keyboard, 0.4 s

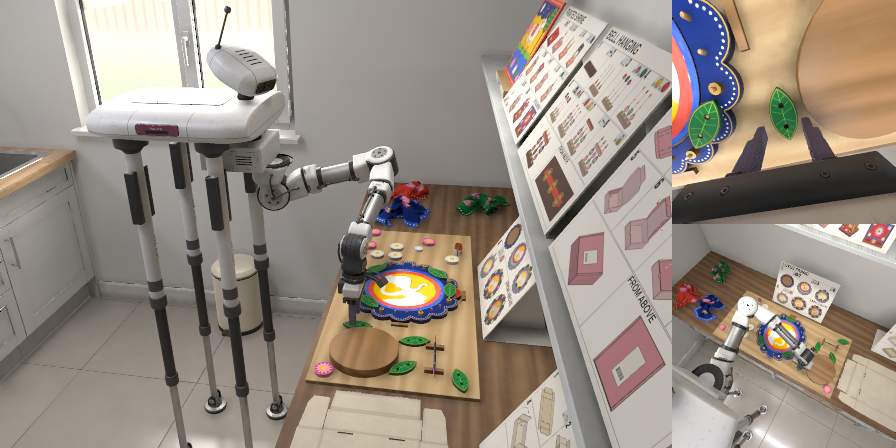R 36 954 1390, 0 100 0, -21 0 -98, 48. Base. Camera 1005, -1 43 90, 100 2 0

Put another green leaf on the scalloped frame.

> d1 f9 s1
